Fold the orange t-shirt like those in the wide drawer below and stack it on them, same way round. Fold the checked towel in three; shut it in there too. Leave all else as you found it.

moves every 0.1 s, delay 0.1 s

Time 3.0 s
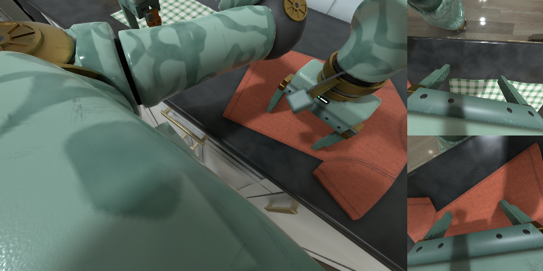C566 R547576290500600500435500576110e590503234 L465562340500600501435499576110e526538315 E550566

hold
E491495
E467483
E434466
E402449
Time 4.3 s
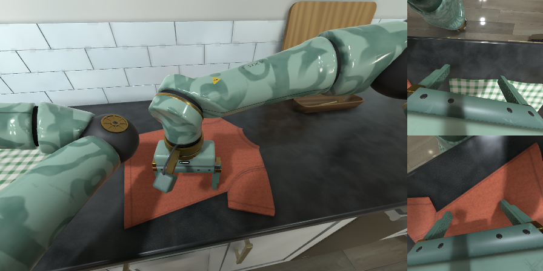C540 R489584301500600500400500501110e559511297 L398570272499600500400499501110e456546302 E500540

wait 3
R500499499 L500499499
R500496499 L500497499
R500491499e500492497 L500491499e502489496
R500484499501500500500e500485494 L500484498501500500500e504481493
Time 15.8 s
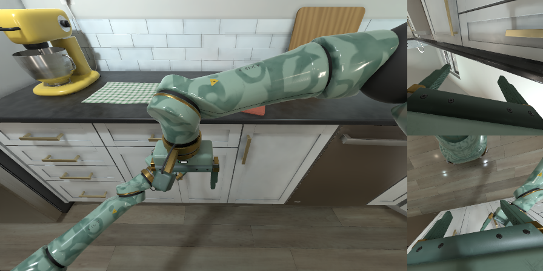C540 R489584303500600500400500500110e559513298 L480607353564495577429460558110e403606252 E500540

L484529505507483533500e499500499
L481521503507485531500e496498501
L479515502508485529500e498499500
L480510500509486527500e500500499
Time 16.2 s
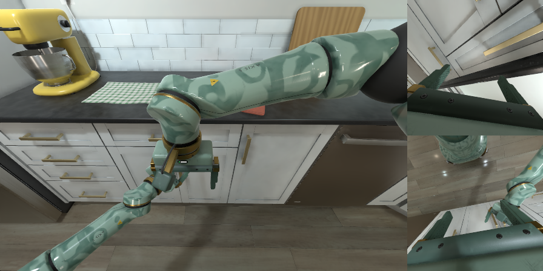C540 R489584303500600500400500500110e559513298 L473619355541512591447423534110e402606251 E500540

L481504498508487524500e500500499
L481500497508488521500e500500499
L483497496508490519500e500501499
L485496495507491517500e500501499
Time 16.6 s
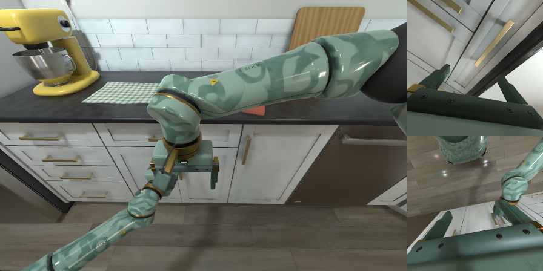C540 R489584303500600500400500500110e559513298 L464620355519510598473405515110e402606251 E500540

L487494496506491515500e501501499
L490494496505492512500e501501499
L492494495505494509500e501501499
L493495496504495507500e500500499
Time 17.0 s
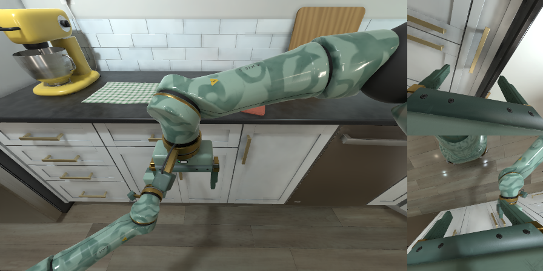C540 R489584303500600500400500500110e559513298 L459618352505504600493400504110e402606250 E500540

L495496497503497505500
L498497498502498503500
hold
hold
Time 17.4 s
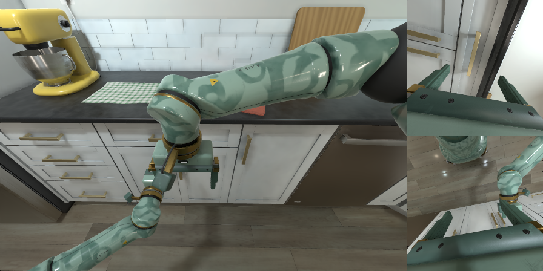C540 R489584303500600500400500500110e559513298 L457617351500500600500400500110e402607250 E500540

L500502515500500500484
L500504530500500500467
L501504536
L500504536499500500483
